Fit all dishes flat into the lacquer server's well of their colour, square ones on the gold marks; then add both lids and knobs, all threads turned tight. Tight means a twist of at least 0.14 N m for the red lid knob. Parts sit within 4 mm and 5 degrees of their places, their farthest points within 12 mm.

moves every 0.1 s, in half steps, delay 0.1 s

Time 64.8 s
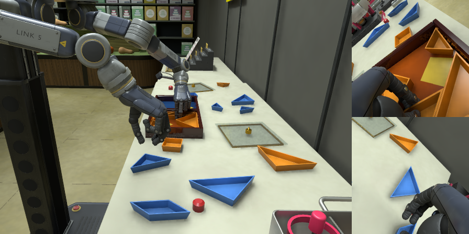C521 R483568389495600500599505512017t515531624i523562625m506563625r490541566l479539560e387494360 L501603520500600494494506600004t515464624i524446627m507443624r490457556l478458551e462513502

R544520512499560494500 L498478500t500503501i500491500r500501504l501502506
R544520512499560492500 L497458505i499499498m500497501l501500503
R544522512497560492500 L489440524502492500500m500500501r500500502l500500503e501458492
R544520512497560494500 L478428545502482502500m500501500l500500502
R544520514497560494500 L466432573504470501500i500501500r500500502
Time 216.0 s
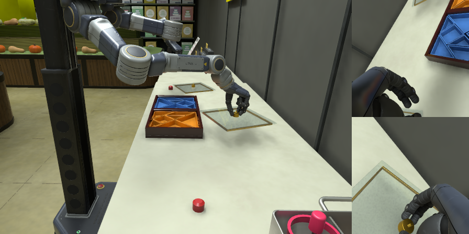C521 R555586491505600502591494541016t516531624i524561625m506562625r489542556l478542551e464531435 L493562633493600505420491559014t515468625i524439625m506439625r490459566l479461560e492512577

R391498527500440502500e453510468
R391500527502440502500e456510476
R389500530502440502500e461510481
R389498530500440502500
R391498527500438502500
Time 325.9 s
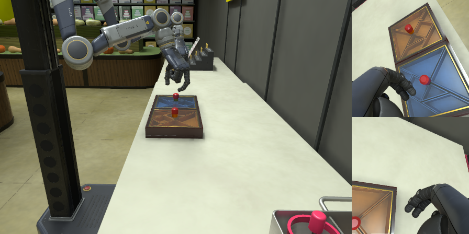C521 R496558486477597513585526453044t515517624i524576625m506576625r490540566l479539560e419526456 L497558583494597525478475594044t515483624i523424625m506424625r490459566l478460559e428527583

hold
hold
L498498498500498500500
L497498496
hold
hold
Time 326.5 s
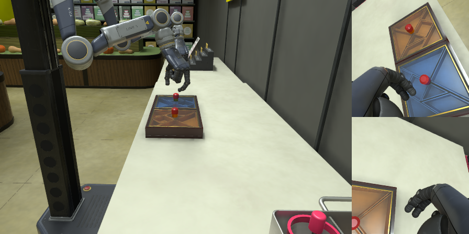C521 R496558486477597513585526454044t515517624i524576625m506576625r490540566l479539560e419526456 L497558583494597525478475594044t515483624i523424625m506424625r490459566l478460559e428527583

hold
hold
hold
hold
hold
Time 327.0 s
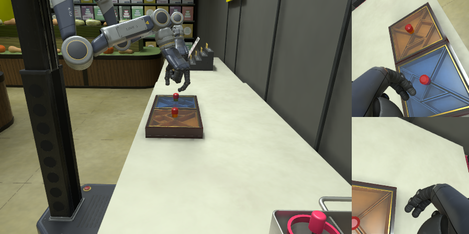C521 R496558486477597513585526453044t515517624i524576625m506576625r490540566l479539560e419526456 L497558583494597525478475594044t515483624i523424625m506424625r490459566l478460559e428527583

hold
hold
hold
hold
hold
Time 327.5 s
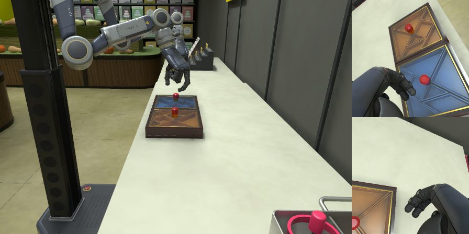C521 R496558486477597513585526453044t515517624i524576625m506576625r490540566l479539560e419526456 L497558583494597525478475594044t515483624i523424625m506424625r490459566l478460559e428527583

done
